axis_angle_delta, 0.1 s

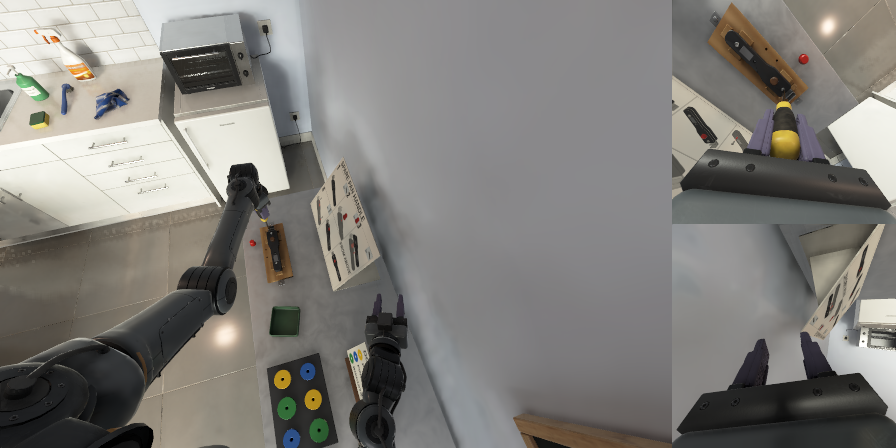R 437 -14 299, 87 19 -46, -35 89 -29, 46. L 541 513 199, 2 1 -100, 20 98 1, 30. Base. Camera 218 32 1012, 44 24 -87, 48 -88 0

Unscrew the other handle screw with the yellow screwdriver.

right position: 0.0 0.0 0.0
left position: -0.1 0.0 0.0; rotation: 0.00 0.00 -1.00 28.5; gripper: 0.0
base: 0.0 0.0 0.0
